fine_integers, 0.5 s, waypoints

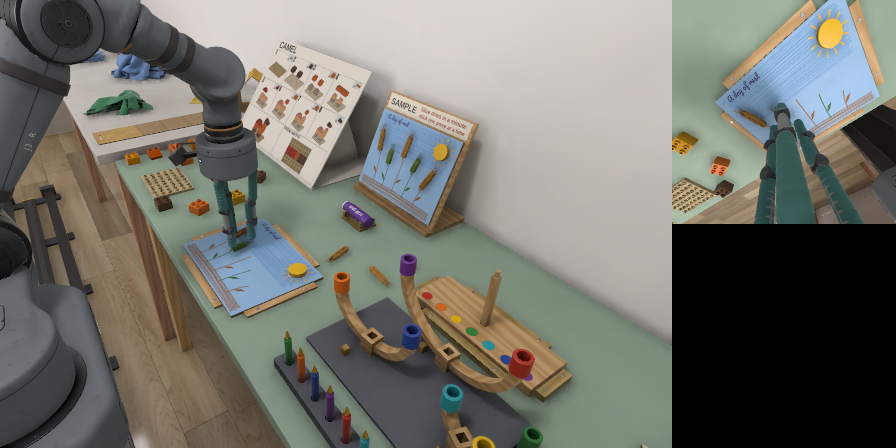R 430 247 782, 1 0 -100, 9 -100 0, 32. Base. Camera 179 -456 1276, 47 69 -55, 83 -56 1
42984,24709,78157,-31368,-1358,-87,3180,0,0,0

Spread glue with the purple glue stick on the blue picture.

57911,22717,80819,-28119,-553,-127,4225,-3,13,0
